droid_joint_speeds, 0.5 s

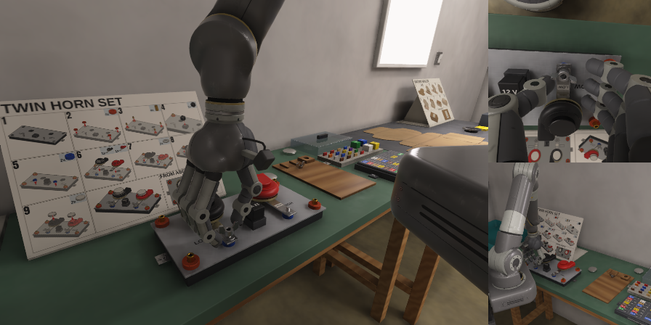R joints -34 28 29 127 -30 33 -50, 266 379 77, -2 5 -100, -51 86 6, 41, tips 0 -33 176, 30 30 178, 0 31 178, -30 30 178. Torso joints 758. Camera -110 383 327, 93 -10 -36, -11 -99 0

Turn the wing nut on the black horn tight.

[-0.21, 0.11, 0.01, -0.18, -0.13, 0.17, 0.00, 0.74, 0.000, 0.003, -0.001, 0.000, 0.000, 0.000, 0.000, 0.000, 0.000, 0.000, 0.000, 0.000, 0.000]
